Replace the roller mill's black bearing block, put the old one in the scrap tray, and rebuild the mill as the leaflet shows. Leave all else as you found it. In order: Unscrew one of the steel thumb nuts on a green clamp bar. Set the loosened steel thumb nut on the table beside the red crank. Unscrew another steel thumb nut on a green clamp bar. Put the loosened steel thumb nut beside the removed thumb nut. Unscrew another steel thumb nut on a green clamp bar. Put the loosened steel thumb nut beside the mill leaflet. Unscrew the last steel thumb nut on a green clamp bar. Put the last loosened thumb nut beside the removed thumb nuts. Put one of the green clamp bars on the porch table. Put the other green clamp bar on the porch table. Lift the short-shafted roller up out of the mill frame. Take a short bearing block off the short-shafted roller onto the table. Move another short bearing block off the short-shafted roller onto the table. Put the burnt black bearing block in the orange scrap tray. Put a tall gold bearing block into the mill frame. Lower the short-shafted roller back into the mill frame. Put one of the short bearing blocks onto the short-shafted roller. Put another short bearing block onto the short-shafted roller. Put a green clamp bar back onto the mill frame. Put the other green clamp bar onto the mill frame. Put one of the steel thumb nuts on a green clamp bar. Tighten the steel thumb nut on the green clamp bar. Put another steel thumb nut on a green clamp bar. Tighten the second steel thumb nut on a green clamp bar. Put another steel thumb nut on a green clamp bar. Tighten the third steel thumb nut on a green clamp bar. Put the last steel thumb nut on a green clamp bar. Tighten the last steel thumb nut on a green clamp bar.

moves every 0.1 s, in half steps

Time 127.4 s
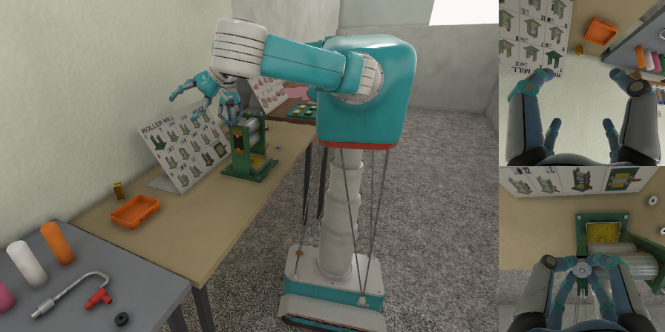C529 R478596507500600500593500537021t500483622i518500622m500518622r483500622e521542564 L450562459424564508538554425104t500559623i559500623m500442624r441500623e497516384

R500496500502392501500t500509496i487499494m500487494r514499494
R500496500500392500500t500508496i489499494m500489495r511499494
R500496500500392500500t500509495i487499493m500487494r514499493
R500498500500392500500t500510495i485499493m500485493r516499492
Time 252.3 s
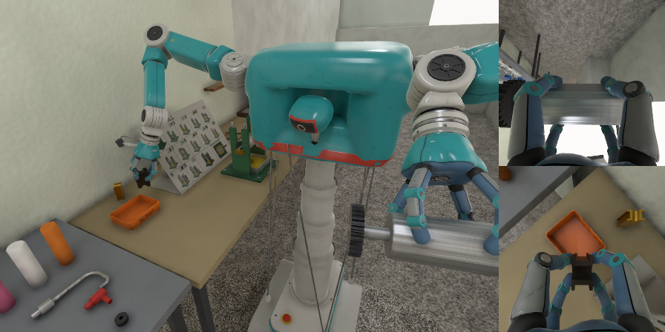C529 R399620453462591486536528589032t500477622i523500622m500523622r477500622e423519511 L554562307477565428582553522073t500544623i545500623m500458623r457500623e638514340

Rm502472484 L504492508t501479495i464501488m510533489r525501494
Rm502472484 L503492505t501479496i464501488m510533489r525501494
Rm502472484 Lt501479496i464501488m510533489r525501494
Rm502472484 Lt501479496i464501488m510533489r525501494
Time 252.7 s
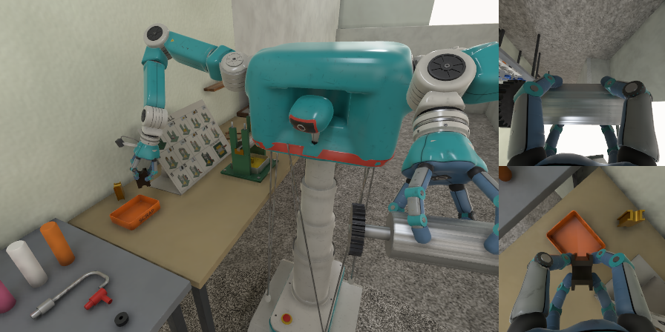C529 R399620453462591486536528589032t500477622i523500622m500523622r477500622e423519511 L554562307477565427582553522073t500544623i545500623m500458623r457500623e638514340

Rm502472484 L503492505500500500500t501479495i464501488m510533489r525501494 B500500500
R497502497500502500500m502472484 Lt501479495i464501488m510533489r525501494
R489510488500504500500m502472484 Lt501479495i464501488m510533489r525501494
R479522474499510502500m502472484 Lt501479496i464501488m510533489r525501494
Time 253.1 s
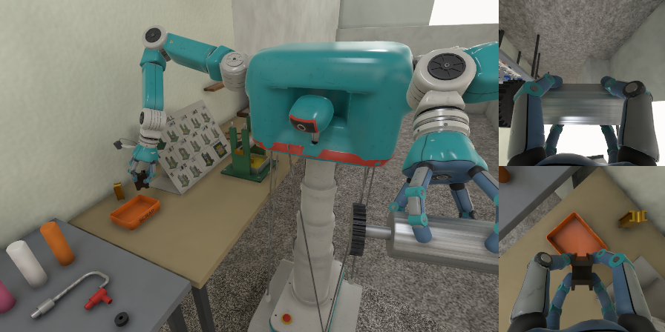C529 R397622451461591487538528588032t500477622i523500622m500523622r477500622e422520509 L555562307478565427582552522073t500544623i545500623m500458623r457500623e638514341

R470532463497514501500m502472484 Lt501479496i464501488m510533489r525501494
R471540465497514501500m502472484 Lt501479496i464501488m510533489r525501494
R479542474499514502500m502472484 Lt501479495i464501488m510533489r525501494
R490534486499510502500m502472484 Lt501479495i464501488m510533489r525501494
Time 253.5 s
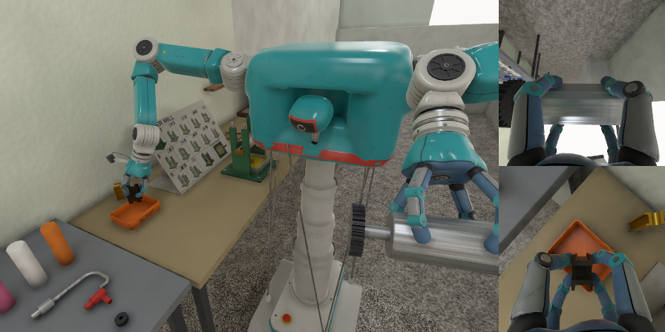C529 R392631444459591491546530584032t500477622i523500622m500523622r477500622e416528499 L555562307478565428582552522073t500544623i545500623m500458623r457500623e638514340

R497522495498506499500m502472484 Lt501479495i464501488m510533489r525501494
R500510500498504499500m502472484 Lt501479496i464501488m510533489r525501494
Rm502472484 Lt501479496i464501488m510533489r525501494
Rm502472484 Lt501479496i464501488m510533489r525501494
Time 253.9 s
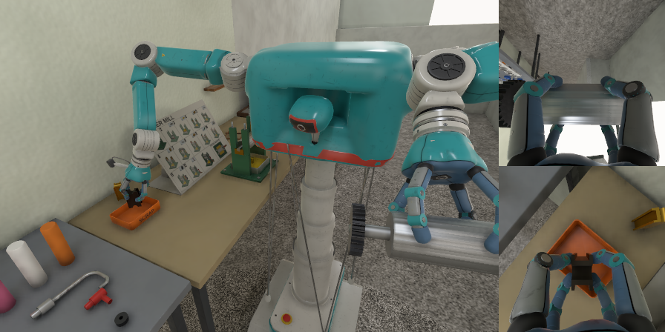C529 R391634444459591491549530582032t500477622i523500622m500523622r477500622e414531496 L555562307478565427582552522073t500544623i545500623m500458623r457500623e638514340

Rm502472484 Lt501479495i464501488m510533489r525501494
Rm502472484 Lt501479495i464501488m510533489r525501494
Rm502472484 Lt501479496i464501488m510533489r525501494
Rm502472484 Lt501479496i464501488m510533489r525501494
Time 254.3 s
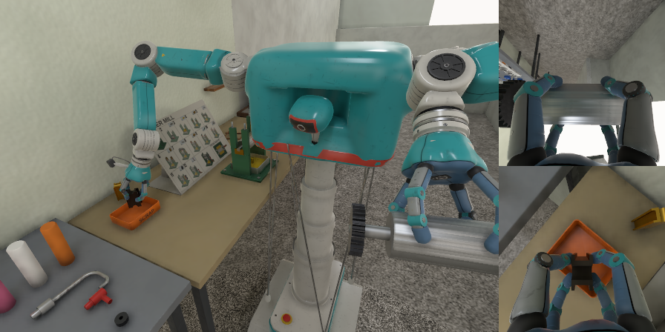C529 R391634444459591491548530582032t500477622i523500622m500523622r477500622e414531496 L555562307478565427582552522073t500544623i545500623m500458623r457500623e638514340

Rm502472484 Lt501479496i464501488m510533489r525501494
Rm502472484 Lt501479495i464501488m510533489r525501494
Rm502472484 Lt501479495i464501488m510533489r525501494
Rm502472484 Lt501479496i464501488m510533489r525501494
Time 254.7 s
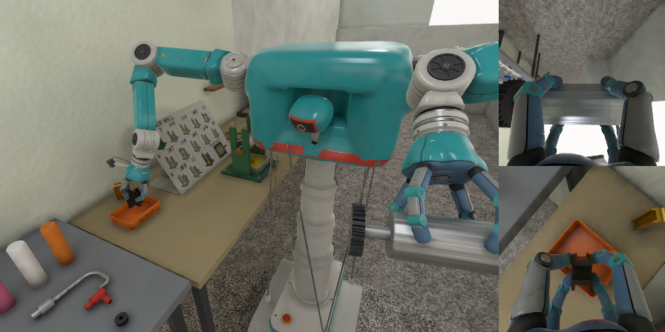C529 R391634444459591491548530582032t500477622i523500622m500523622r477500622e414531496 L555562307478565427582552522073t500544623i545500623m500458623r457500623e638514340

R501498503m502472484 Lt501479496i464501488m510533489r525501494
Rm502472484 Lt501479496i464501488m510533489r525501494
Rm502472484 Lt501479495i464501488m510533489r525501494
Rm502472484 Lt501479495i464501488m510533489r525501494
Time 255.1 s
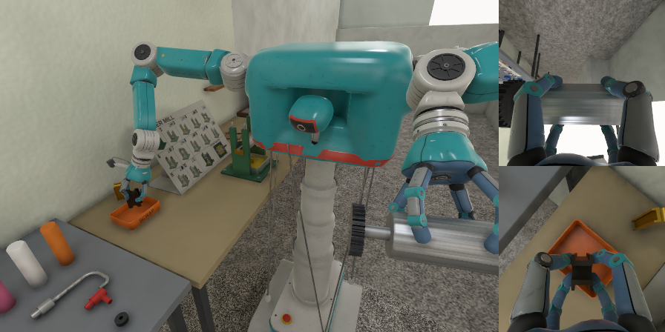C529 R391634444459591491548530582032t500477622i523500622m500523622r477500622e414531496 L555562307478565427582552522073t500544623i545500623m500458623r457500623e638514340

Rm502472484 Lt501479496i464501488m510533489r525501494
R501500503m502472484 Lt501479496i464501488m510533489r525501494
R501512503501500503500m502472484 Lt501479496i464501488m510533489r525501494
R501524503m502472484 Lt501479496i464501488m510533489r525501494
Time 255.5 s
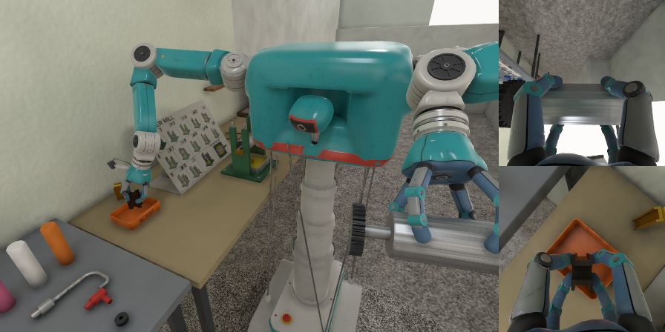C529 R391635444458591491548530582032t500477622i523500622m500523622r477500622e414532495 L555562307478565427582552522073t500544623i545500623m500458623r457500623e638514340

R502532501m502472484 Lt501479495i464501488m510533489r525501494
R501532503m502472484 Lt501479495i464501488m510533489r525501494
R502526501m502472484 Lt501479496i464501488m510533489r525501494
R501518503500500500500m502472484 Lt501479496i464501488m510533489r525501494
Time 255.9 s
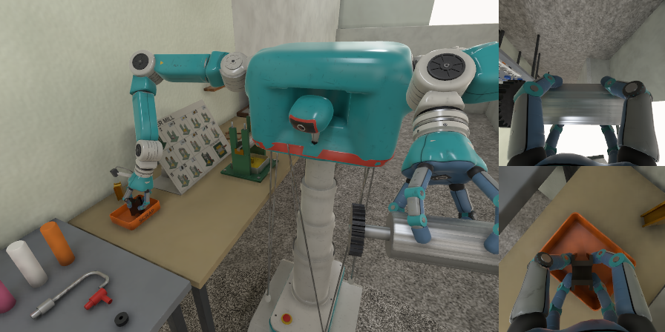C529 R391643444458590492548530583032t500477622i523500622m500523622r477500622e413537492 L555562307478565427582552522073t500544623i545500623m500458623r457500623e638514340

Rm503472484 Lt501479496i464501488m510533489r525501494
R501498503m503472484 Lt501479496i464501488m510533489r525501494
Rm503472484 Lt501479495i464501488m510533489r525501494
Rm503472484 Lt501479495i464501488m510533489r525501494
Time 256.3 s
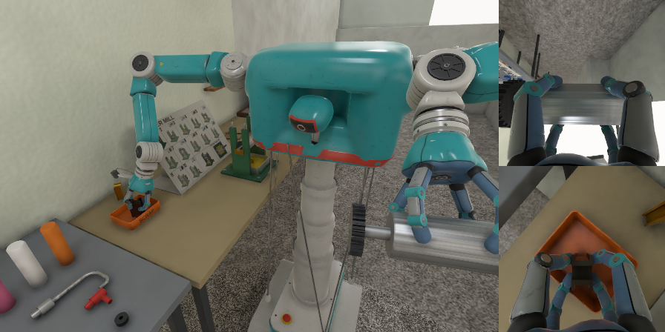C529 R391644444458590492548530583032t500477622i523500622m500523622r477500622e413538491 L555562307478565427582552522073t500544623i545500623m500458623r457500623e638514340

Rm503472484 Lt501479496i464501488m510533489r525501494
R501500503m503472484 Lt501479496i464501488m510533489r525501494
R501504503m503472484 Lt501479496i464501488m510533489r525501494
R501506503m503472484 Lt501479496i464501488m510533489r525501494
R501506503m503472484 Lt501479495i464501488m510533489r525501494
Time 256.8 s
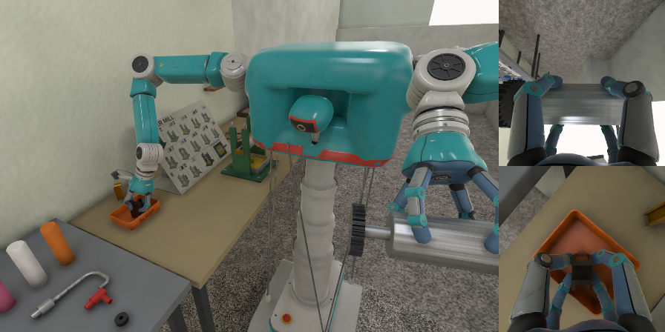C529 R391645444458590492548530583032t500477622i523500622m500523622r477500622e412539491 L555562307478565427582552522073t500544623i545500623m500458623r457500623e638514340

R501496503m503472484 L503492505500500500500t501479495i464501488m510533489r525501494
Rm503472484 Lt501479496i464501488m510533489r525501494
Rm503472484 Lt501479496i464501488m510533489r525501494
Rm503472484 Lt501479496i464501488m510533489r525501494
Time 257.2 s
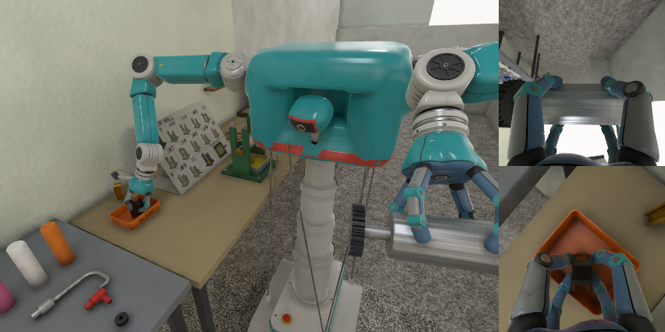C529 R391645444458590492548529583032t500477622i523500622m500523622r477500622e412539491 L555562307478565428583552522073t500544623i545500623m500458623r457500623e637514340

Rm503472484 Lt501479496i464501488m510533489r525501494
Rm503472484 Lt501479496i464501488m510533489r525501494
R501498503t500513494i479500489m502478489r521500490 Lt501479495i464501488m510533489r525501494
Rt500505498i492500497m501492497r507500497 Lt501479495i464501488m510533489r525501494
Rt500499500i501500500m500501500r499500500 Lt501479496i464501488m510533489r525501494
Rt500498500i502500500m500502500r498500500 Lt501479496i464501488m510533489r525501494
Rt500497500i503500500m500503500r497500500 Lt501479496i464501488m510533489r525501494
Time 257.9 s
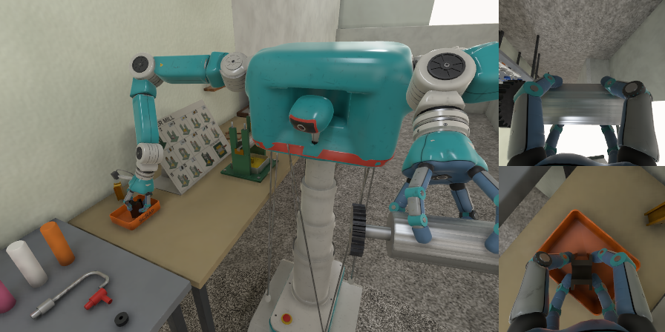C529 R391645443458590492548530583037t500475622i526500622m500525623r474500622e412539491 L555562307478565428583552522073t500544623i545500623m500458623r457500623e637514340

Rt500496500i503500500m500504500r496500500 Lt501479496i464501488m510533489r525501494
Rt500493500i507500500m500508500r493500500 Lt501479496i464501488m510533489r525501494
Rt500493500r493500500 Lt501479496i464501488m510533489r525501494
R501498503t500496500r494500501 Lt501479495i464501488m510533489r525501494
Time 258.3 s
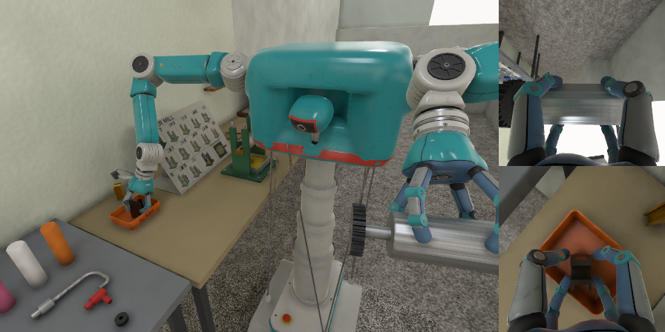C529 R391645444458590492548530583052t500467623i532500623m500532623r470500622e412539491 L555562307478565428583552522073t500544623i545500623m500458623r457500623e637514340

Rt500499501i502500501r494500502 Lt501479495i464501488m510533489r525501494
Rr494500502 L501492504t501479496i464501488m510533489r525501494
Rr494500501 Lt501479496i464501488m510533489r525501494
Rr493500501 Lt501479496i464501488m510533489r525501494
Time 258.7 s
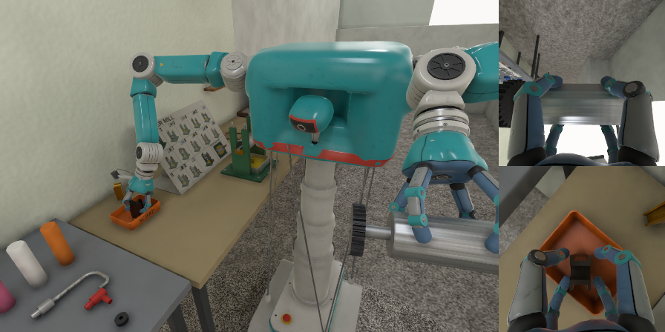C529 R391645444458590492548530583053t500467623i533500623m500534623r469500623e413539491 L555562307478565428583552522073t500544623i545500623m500458623r457500623e637514340

Lt501479496i464501488m510533489r525501494
Lt501479496i464501488m510533489r525501494
Rr493500502 Lt501479496i464501488m510533489r525501494
R502498501 Lt501479495i464501488m510533489r525501494
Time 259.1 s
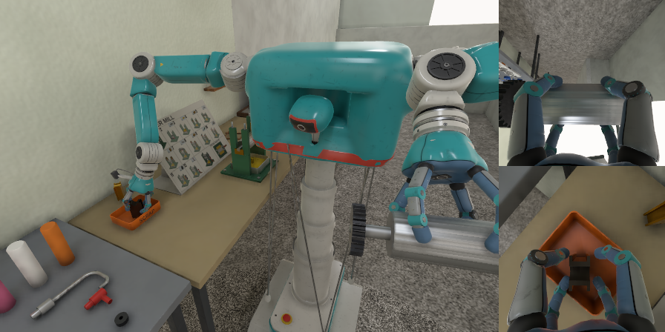C529 R391645444458590492548530583053t500467623i533500623m500534623r467500623e413539491 L555562307478565428583552522073t500544623i545500623m500458623r457500623e637514340

R503484499r493500501 Lt501479495i464501488m510533489r525501494
R503466499 Lt501479496i464501488m510533489r525501494
R500444500r500500499 Lt501479496i464501488m510533489r525501494
R501430504500502500500t500496500i504500500m500503501r501500499 Lt501479496i464501488m510533489r525501494
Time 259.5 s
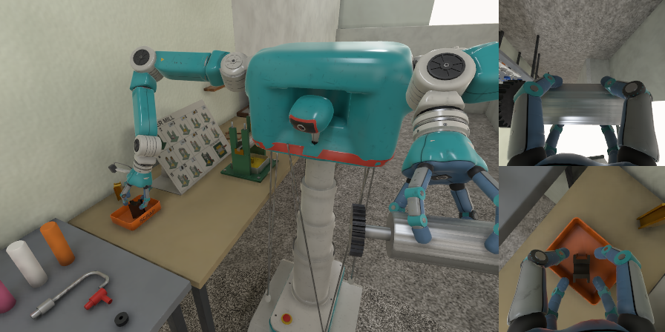C529 R392638443458591492548530583053t500467623i533500623m500534623r462500624e413534494 L555562307478565428583552522073t500544623i545500623m500458623r457500623e637514340

R498434506499512497500 Lt501479496i464501488m510533489r525501494
R496448505498522493500 Lt501479496i464501488m510533489r525501494
R491462510499530491500m500501500 Lt501479496i464501488m510533489r525501494
R484472516499532491500 Lt501479496i464501488m510533489r525501494
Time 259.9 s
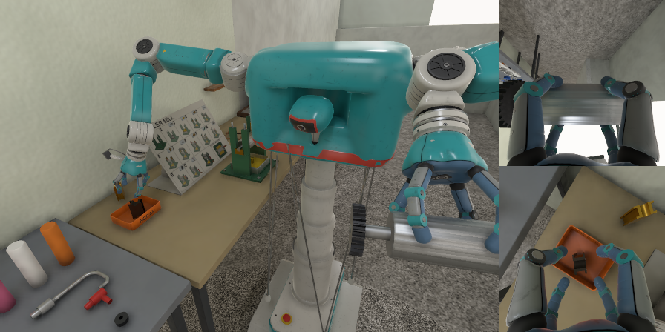C529 R390626444462592498563528572060t500463623i537500623m500536623r463500623e416528498 L555562307478565428583552522073t500544623i545500623m500458623r457500623e637514340

R477484524500534494500 Lt501479496i464501488m510533489r525501494
R471494531500536494500 Lt501479496i464501488m510533489r525501494
R468500534500536494500 Lt501479495i464501488m510533489r525501494
R466502535499534496500 Lt501479495i464501488m510533489r525501494
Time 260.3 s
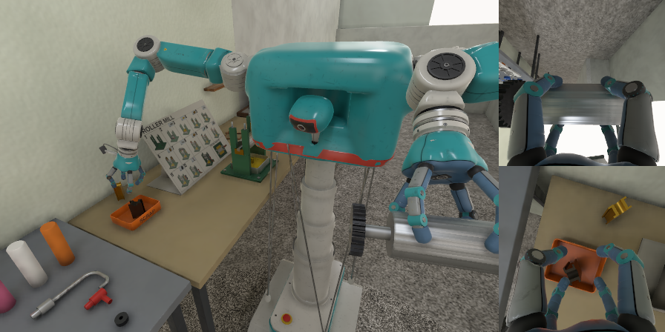C529 R384625451466594507581525553060t500463623i537500623m500536623r463500623e416527499 L555562307478565428583552522073t500544623i545500623m500458623r457500623e637514340

R466502535501534496500 Lt501479496i464501488m510533489r525501494
R466502535501534496500 Lt501479496i464501488m510533489r525501494
R466502535501534498500 Lt501479496i464501488m510533489r525501494
R465502537503536499500 Lt501479496i464501488m510533489r525501494
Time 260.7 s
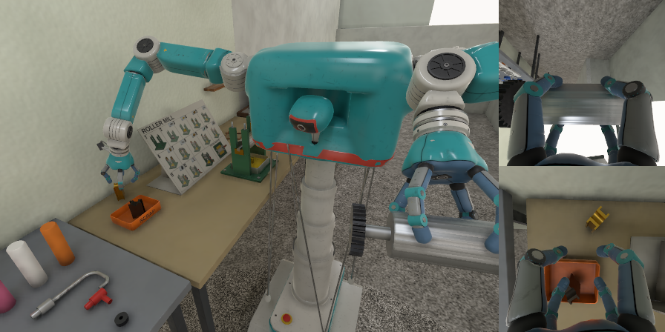C529 R377626458471594516592523531060t500463623i537500623m500536623r463500623e416527499 L555562307478565428583552522073t500544623i545500623m500458623r457500623e637514340

R467502536503536499500 Lt501479496i464501488m510533489r525501494
R467504536502534501500 Lt501479496i464501488m510533489r525501494
R467504536504534501500 Lt501479496i464501488m510533489r525501494
R466502535504536501500 Lt501479496i464501488m510533489r525501494
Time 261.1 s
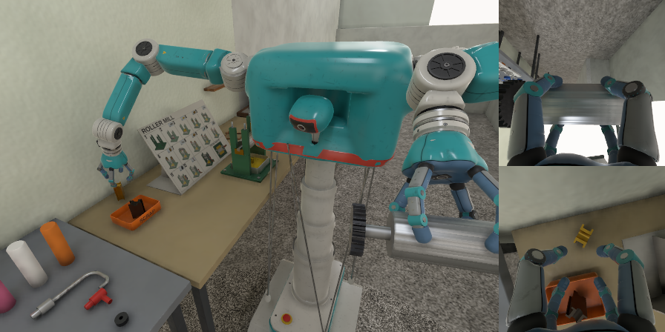C529 R371627465476594524597523509060t500463623i537500623m500536623r463500623e415529497 L555562307478565428583552522073t500544623i545500623m500458623r457500623e637514340

R466502535503536503500 Lt501479496i464501488m510533489r525501494
R468504534505534504500e493510481 Lt501479496i464501488m510533489r525501494
R471510531505534504500 Lt501479496i464501488m510533489r525501494
R476514522504534506500 Lt501479496i464501488m510533489r525501494
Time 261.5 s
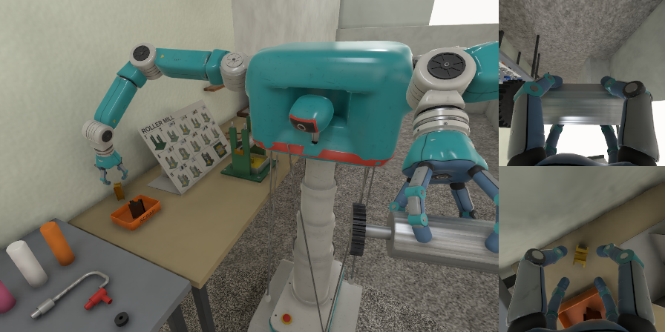C529 R364628472481593532595525484060t500463623i537500623m500536623r463500623e414532494 L555562307478565427583552522073t500544623i545500623m500458623r457500623e637514340

R486522517505530504500 Lt501479496i464501488m510533489r525501494
R493524510505524504500 Lt501479496i464501488m510533489r525501494
R496520505503518503500 Lt501479496i464501488m510533489r525501494
R499514504501512503500 Lt501479496i464501488m510533489r525501494
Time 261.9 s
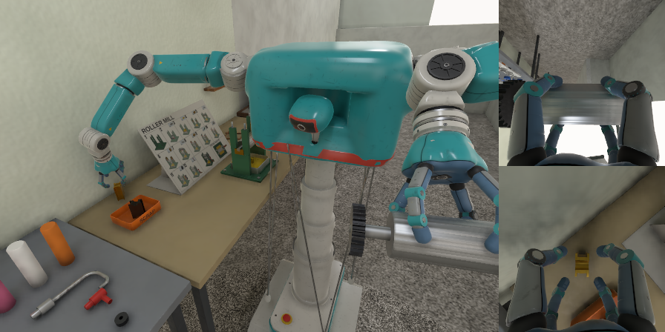C529 R361633474485591539590529467060t500463623i537500623m500536623r463500623e412537489 L555562307478565428583552522073t500544623i545500623m500458623r457500623e637514340

R501506503 Lt501479496i464501488m510533489r525501494
Lt501479496i464501488m510533489r525501494
Lt501479496i464501488m510533489r525501494
Lt501479496i464501488m510533489r525501494
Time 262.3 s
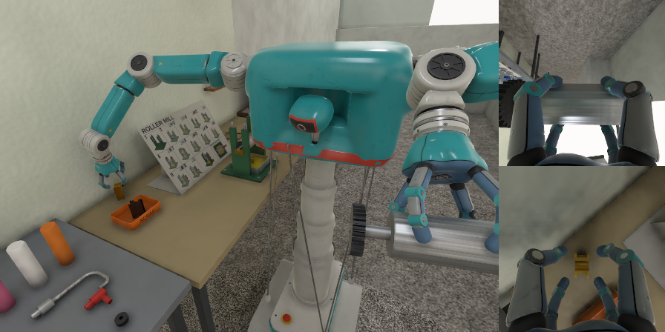C529 R362634474485591539589529466060t500463623i537500623m500536623r463500623e412538488 L555562307478565428583552522073t500544623i545500623m500458623r457500623e637514340

Lt501479496i464501488m510533489r525501494
Lt501479496i464501488m510533489r525501494
Lt501479496m510533489r525501494
Lt501479496m510533489r525501494
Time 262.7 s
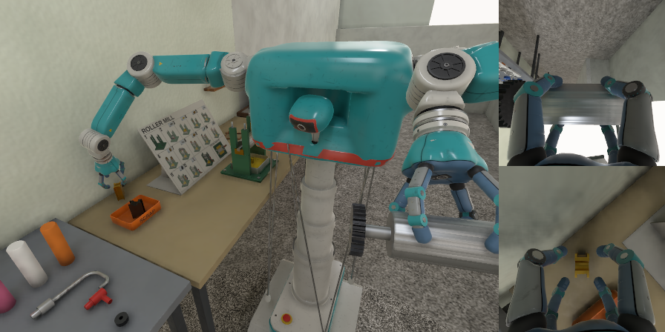C529 R362634474485591539589529466060t500463623i537500623m500536623r463500623e412538488 L555562307478565428583552522073t500544623i545500623m500458623r457500623e637514340

R501502503t500504500i496500500m500497500r504500500 Lt501479496m510533489r525501494
R501514503t500506498i491500498m500492498r508500498 Lt501479496m510533489r525501494
R502526501t500503500i497500500m500497500r503500500 Lt501479496m510533489r525501494
R502536501r501500500 Lt501479496m510533489r525501494
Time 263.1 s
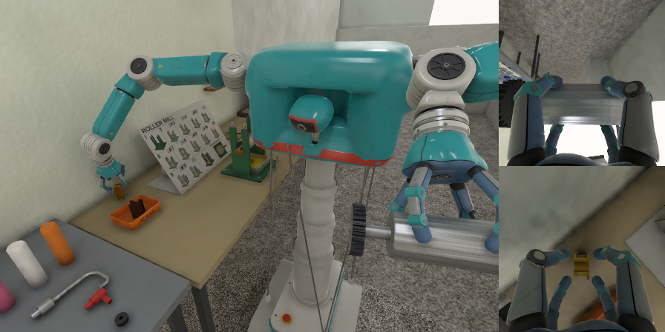C529 R362638474485591539589529466051t500468623i532500623m500532623r468500623e412540487 L555562307478565428583552522073t500544623i545500623m500458623r457500623e637514340

R499540502 Lt501479495m510533489r525501494
R501536503i501500500 Lt501479496m510533489r525501494
R501526503 Lt501479496m510533489r525501494
R501514503 Lt501479496m510533489r525501494
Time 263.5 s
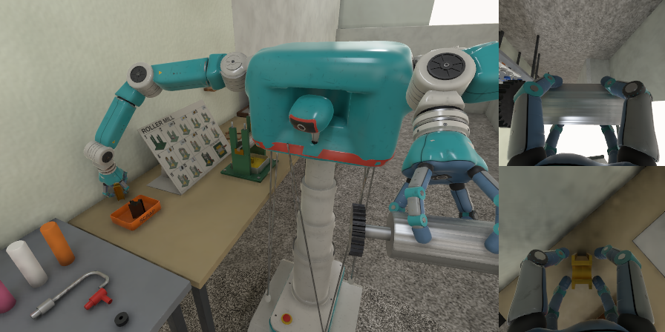C529 R362645474485591539589529466053t500467623i533500623m500533623r467500623e411545484 L555562307478565428583552522073t500544623i545500623m500458623r457500623e637514340

Lt501479496m510533489r525501494
Lt501479496m510533489r525501494
Rt500505500i496500500m500495500r504500500 Lt501479496m510533489r525501494
Rt500513500i488500500m500488500r511500500 Lt501479496m510533489r525501494
